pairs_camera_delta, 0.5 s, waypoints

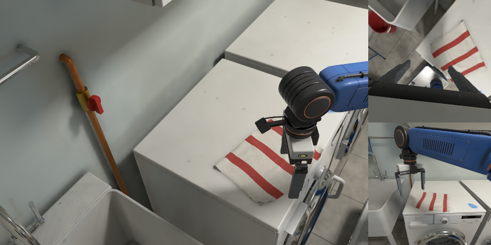R 273 126 910, 10 68 73, 5 -74 68, 128. Camera 939, -10 -68 -73

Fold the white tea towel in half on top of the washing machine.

position x=+1 y=+0 z=-1 rotation rx=+0.0 ry=+0.3 rz=-0.3 grip=-1
